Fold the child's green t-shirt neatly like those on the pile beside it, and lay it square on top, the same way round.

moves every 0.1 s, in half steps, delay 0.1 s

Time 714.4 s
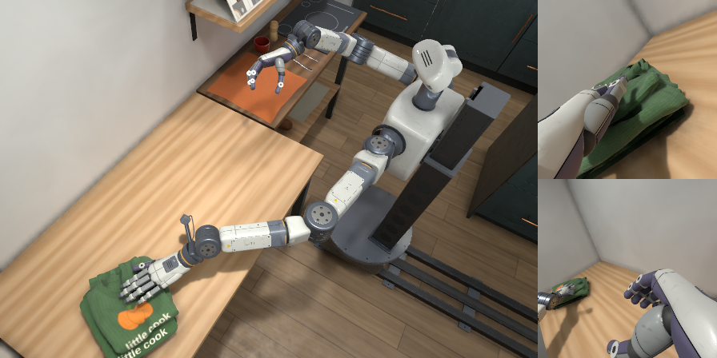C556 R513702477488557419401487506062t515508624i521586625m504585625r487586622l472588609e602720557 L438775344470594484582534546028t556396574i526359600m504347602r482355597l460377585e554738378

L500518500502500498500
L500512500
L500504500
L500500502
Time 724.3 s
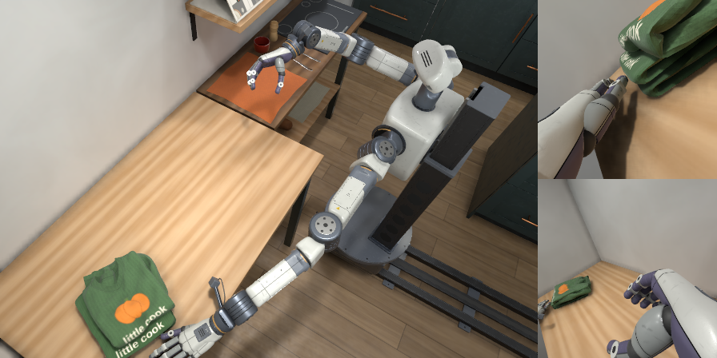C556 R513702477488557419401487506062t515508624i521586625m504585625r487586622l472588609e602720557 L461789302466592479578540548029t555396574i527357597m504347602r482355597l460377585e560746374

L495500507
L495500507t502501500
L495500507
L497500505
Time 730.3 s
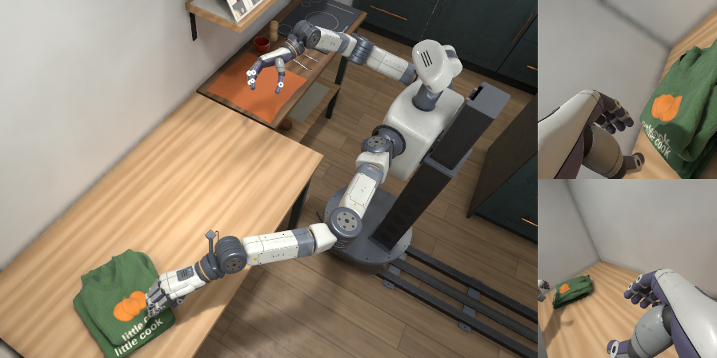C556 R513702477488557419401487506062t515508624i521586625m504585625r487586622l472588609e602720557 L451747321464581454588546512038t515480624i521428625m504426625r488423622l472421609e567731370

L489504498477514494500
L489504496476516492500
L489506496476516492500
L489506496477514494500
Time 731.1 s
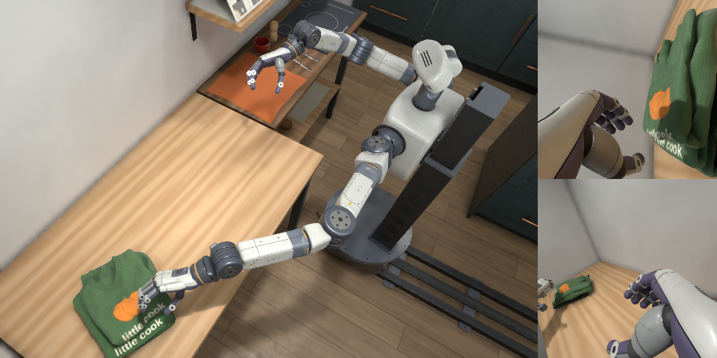C556 R513702477488557419401487506062t515508624i521586625m504585625r487586622l472588609e602720557 L446749319459565436591534477042t515482624i521425625m504425625r488423622l472421609e563733372

L489506498479514493500
L491506497479514493500
L493504495479512493500
L491502497481512495500
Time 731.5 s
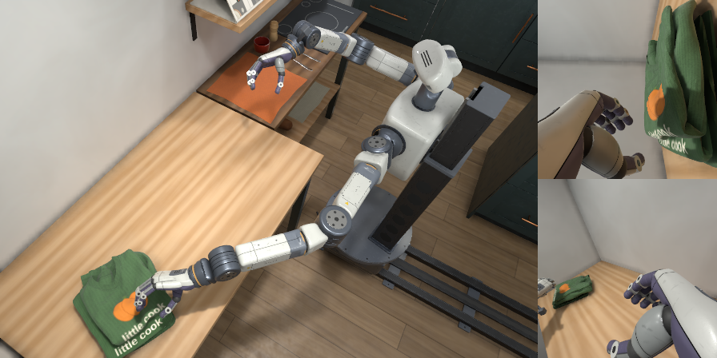C556 R513702477488557419401487506062t515508624i521586625m504585625r487586622l472588609e602720557 L444749318456557431589525463042t515482624i521425625m504425625r488423622l472421609e561734373

L491504497481512495500
L491504497483512495500
L493504495483510495500
L493504497485510494500
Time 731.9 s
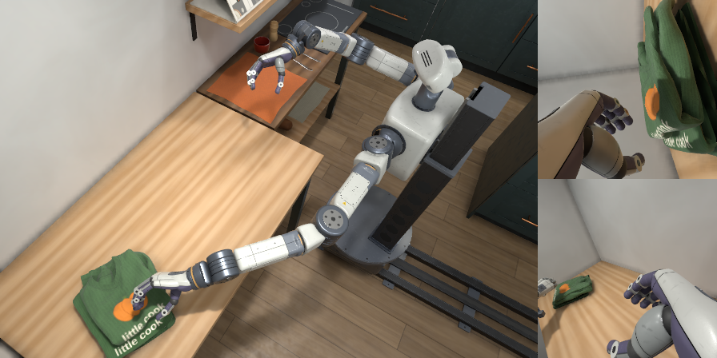C556 R513702477488557419401487506062t515508624i521586625m504585625r487586622l472588609e602720557 L442750318451549428587517453042t515482624i521425625m504425625r488423622l472421609e559736375

L493504497485508494500
L495502497487508496500
L496502499489508496500
L498502498491506497500
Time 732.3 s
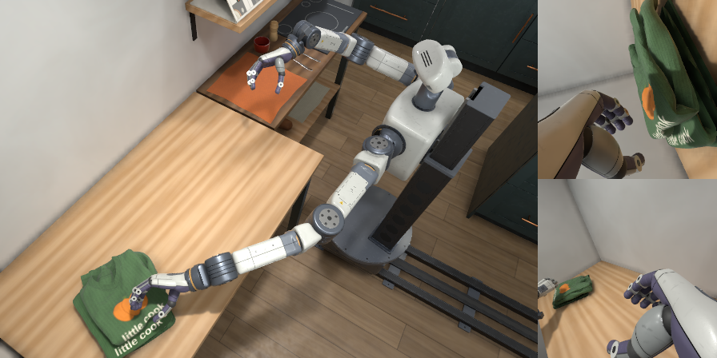C556 R513702477488557419401487506062t515508624i521586625m504585625r487586622l472588609e602720557 L441750317449544426584509447042t515482624i521425625m504425625r488423622l472421609e557737376

hold
hold
hold
L500506498
L498512498
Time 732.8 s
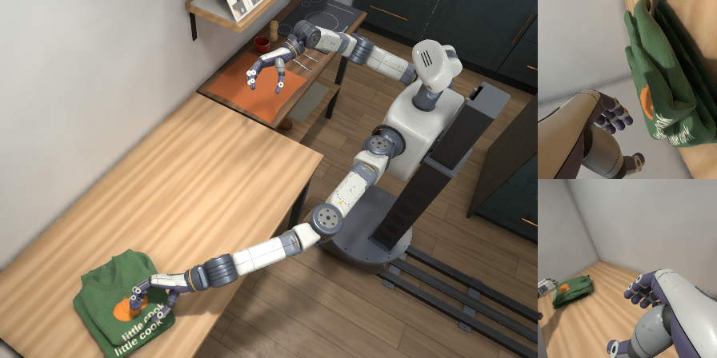C556 R513702477488557419401487506062t515508624i521586625m504585625r487586622l472588609e602720557 L440750317447541426583506445042t515482624i521425625m504425625r488423622l472421609e556737377

L496518499
L496520499
L497522496
L497524496
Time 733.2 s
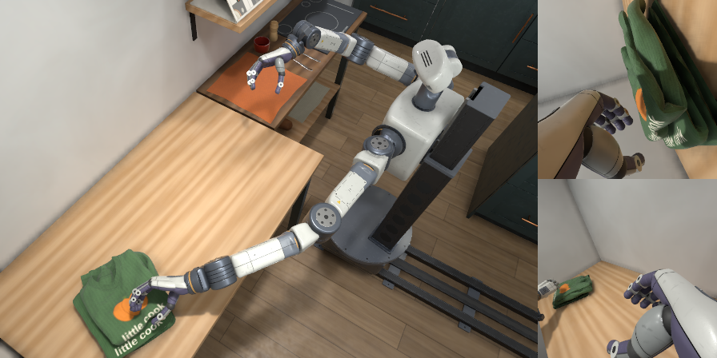C556 R513702477488557419401487506062t515508624i521586625m504585625r487586622l472588609e602720557 L440754316447541426583506445042t515482624i521425625m504425625r488423622l472421609e555737377

L495526497
L496526499
L497524496
L497520496
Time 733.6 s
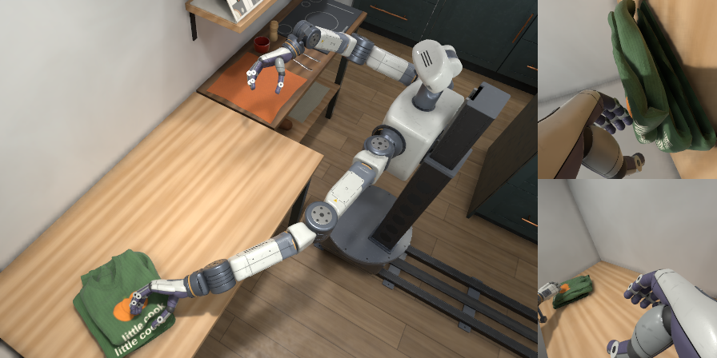C556 R512702477488557419401487506062t515508624i521586625m504585625r487586622l472588609e602720557 L439759316447541426583506445042t515482624i521425625m504425625r488423622l472421609e553739379

L497518496
L498514498
L500508498
hold
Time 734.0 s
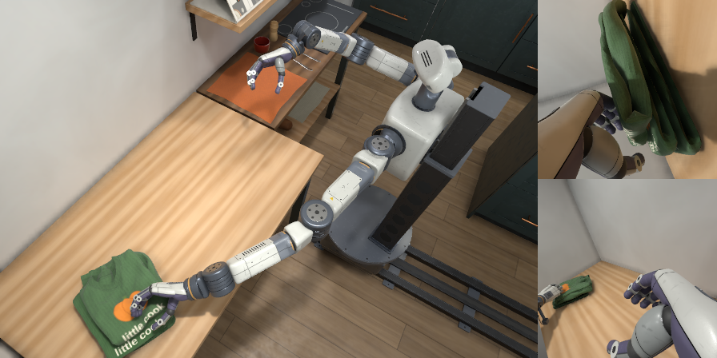C556 R512702477488557419401487506062t515508624i521586625m504585625r487586622l472588609e602720557 L438763315447541426583506445042t515482624i521425625m504425625r488423622l472421609e551739381

hold
hold
L498502500
L500506500
L500510502
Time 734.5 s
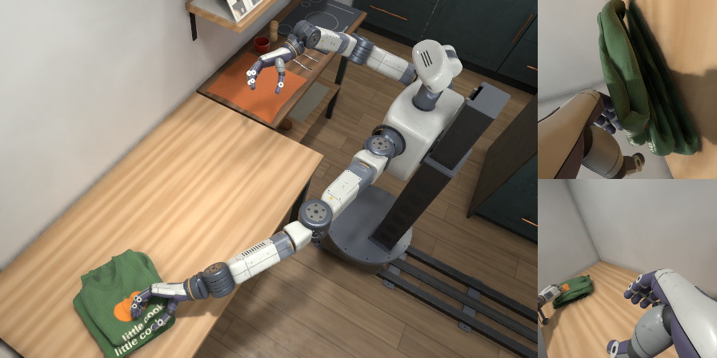C556 R513702477488557419401487506062t515508624i521586625m504585625r487586622l472588609e602720557 L438763315447542426583506445042t515482624i521425625m504425625r488423622l472421609e551739381

L500512500500498500500
L500510500
L500506500
hold
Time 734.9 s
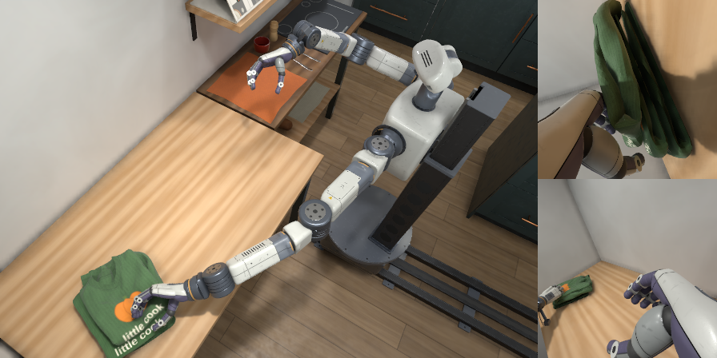C556 R513702477488557419401487506062t515508624i521586625m504585625r487586622l472588609e602720557 L438765315448541425584507445042t515482624i521425625m504425625r488423622l472421609e551740381

hold
hold
L498504500i501499500
hold
L500502500i501499501
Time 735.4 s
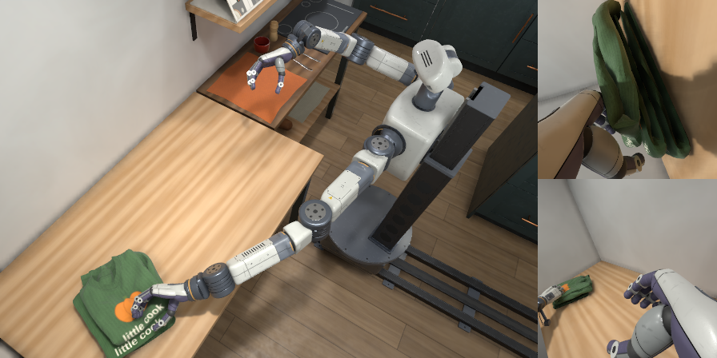C556 R513702477488557419401487506062t515508624i521586625m504585625r487586622l472588609e602720557 L439765315448541425584507445042t515482624i521425625m504425625r488423622l472421609e551740381

hold
hold
Li501500500
hold
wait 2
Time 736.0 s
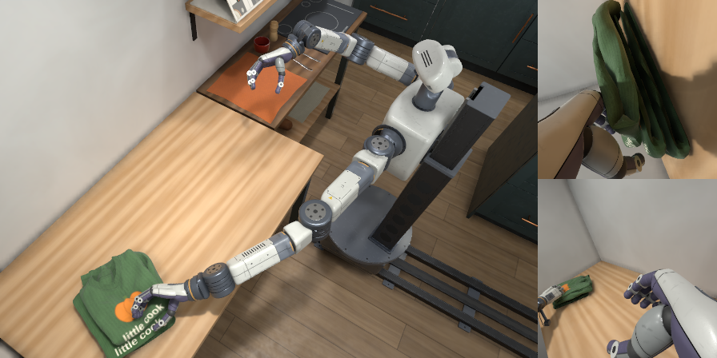C556 R513702478488557419401487506062t515508624i521586625m504585625r487586622l472588609e602720557 L439765315448541425584507445043t515482624i521424626m504425625r488423622l472421609e551740381

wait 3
Lt500498500i501503499m500502500r500502500l500502500
L498502500t500495500i500506500m500505500r500505500l500505500
L496502503l500505500
Lt500496500i500505500m500505500r500505500l500505500
L498502502t500496500i500506500m500505500r500505500l500505500
L498502502i500506500m500505500r500505500l500505500
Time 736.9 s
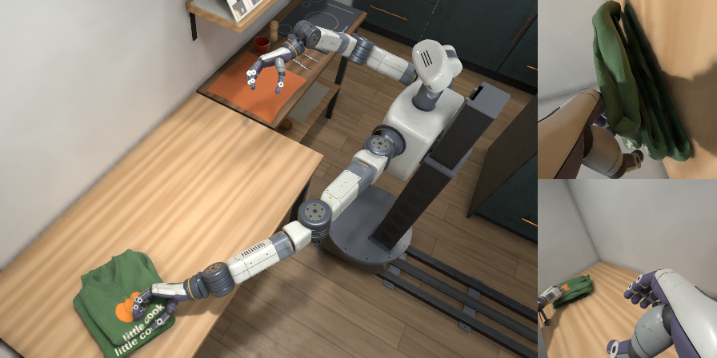C556 R513702478488557419401487506062t515508624i521586625m504585625r487586622l472588609e602720557 L438765316448542425584507445032t515477624i521429626m504431625r488429622l472428609e551740381

L498502502t500496500i500506500m500505500r500505500l500505500
L496502503t500496500i500507499m500505500r500505500l500505500
Lt500496500i500508499m500505500r500505500l500505500
L496502503t500496500m500505500r500505500l500505500
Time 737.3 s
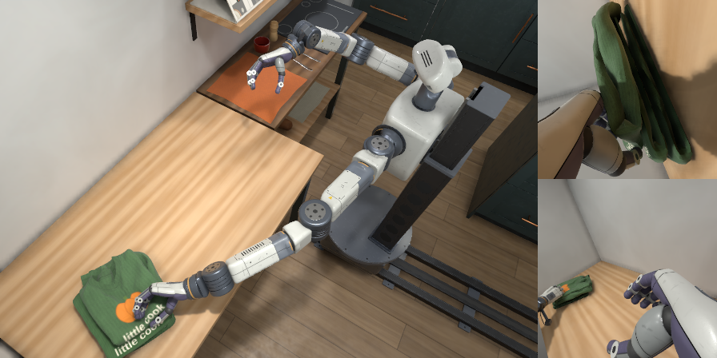C556 R513702478488557419401487506062t515508624i521586625m504585625r487586622l472588609e602720557 L438765316448541425584507445021t515472624i520436626m504437625r488436622l472434609e551740381

Lt500496500i501506500m500505500r500505500l500505500
L498502502t500496500i501506500m500505500r500505500l500505500
L498502502t500495500i500506500m500505500r500505500l501505500
L498502502t500495500i500508499m500505500r500505500l501505500
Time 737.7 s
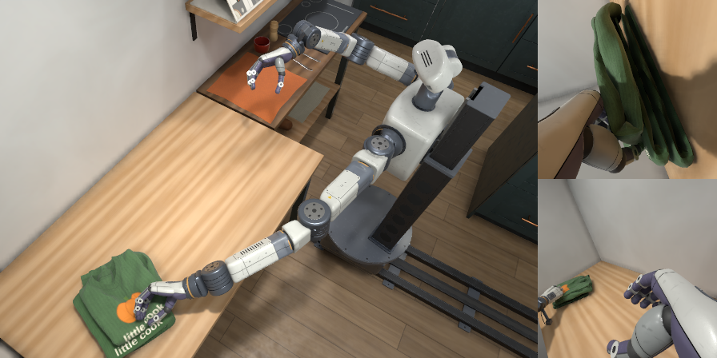C556 R513702478488557419401487506062t515508624i521586625m504585625r487586622l472588609e602720557 L437765317448541425584507445012t515469624i521440626m504442625r488441622l472440609e551740381

L496502503t500495500i500508499m500505500r500505500l500505500
L496504503t500494500i500509499m500505500r500505500l500505500
L497504505t500493500i500503499m500505500r500505500l500505500
L498502502t501492500m500505500r500505500l500505500
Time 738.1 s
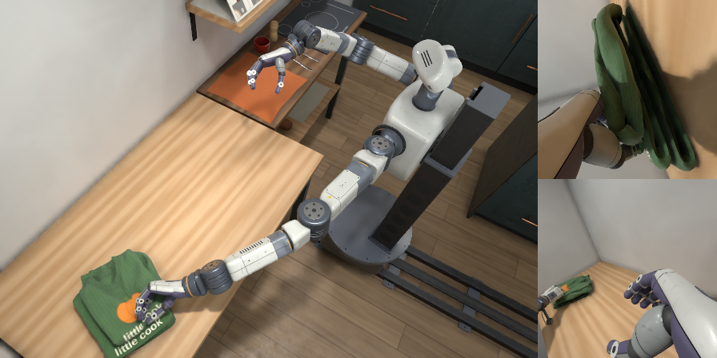C556 R513702478488557419401487506062t515508624i521586625m504585625r487586622l472588609e602720557 L437765317448541425584507445003t514465625i521445627m504449626r488448622l472446609e550740381

Lt501490499r500504500
Lt502488496i500508498m500503498
Lt502477491i499515495m500506496
Lt504468485i498521492m501509495
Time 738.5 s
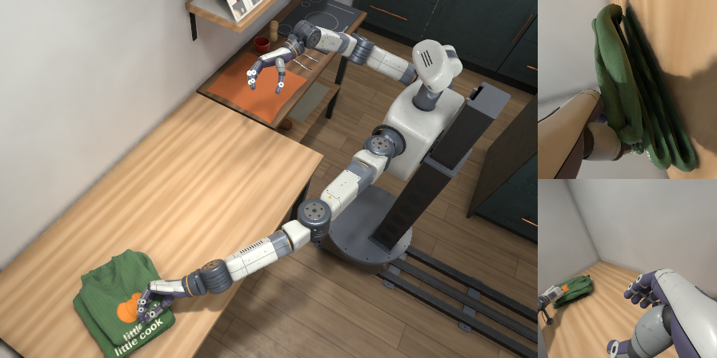C556 R513702477488557419401487506062t515508624i521586625m504585625r487586622l472588609e602720557 L437765318448541425584506446000t515461626i521444627m504451626r488453622l472451609e551740381

L500504500t504468484i498522491m501508496
hold
hold
hold
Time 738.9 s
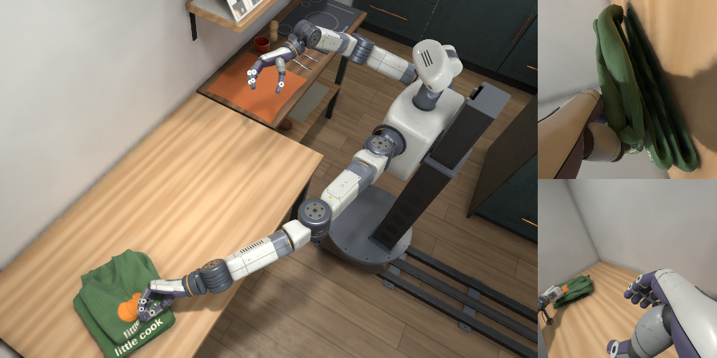C556 R513702478488557419401487506062t515508624i521586625m504585625r487586622l472588609e602720557 L437765318448541425584507446000t514458624i522444627m504456624r488453622l472451609e551740381

L498504500
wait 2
L498500500
L498498500
L498496500498502498500
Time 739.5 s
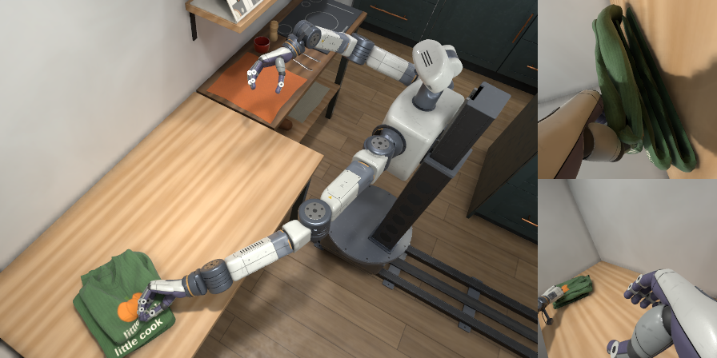C556 R513702478488557419401487506062t515508624i521586625m504585625r487586622l472588609e602720557 L437765318448541425584506445000t514457624i521444627m504456624r488453622l472451609e551740381

L498494500
L498492500
L500490498498500500500
L500488498
